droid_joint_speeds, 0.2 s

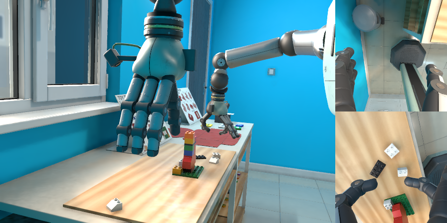R joints 113 71 -130 83 -71 7 -64, 490 -573 126, 4 -4 -100, -96 26 -5, 45, tips 0 -32 129, 23 98 133, 0 30 130, -23 102 129. L joints 138 58 -125 133 -80 22 -111, 395 289 280, 0 0 -100, 0 -100 0, 126, tips 0 76 145, 23 -74 147, 0 -74 147, -23 -74 147. Torso joints 746. Base. Camera 214 725 373, 36 -93 -12, -93 -36 5

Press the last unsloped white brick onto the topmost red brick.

[-0.27, -0.03, 0.06, -0.36, 0.13, 0.18, -1.60, 0.65, 0.000, 0.000, 0.000, 0.000, 0.000, 0.000, 0.000, 0.000, 0.000, 0.000, 0.000, 0.000, 0.05, -0.01, 0.03, -0.01, -0.04, 0.07, -0.01, 0.00, 0.000, 0.000, 0.000, 0.000, 0.000, 0.000, 0.000, 0.000, 0.000, 0.000, 0.000, 0.000, -0.026, 0.000, 0.000, 0.00]
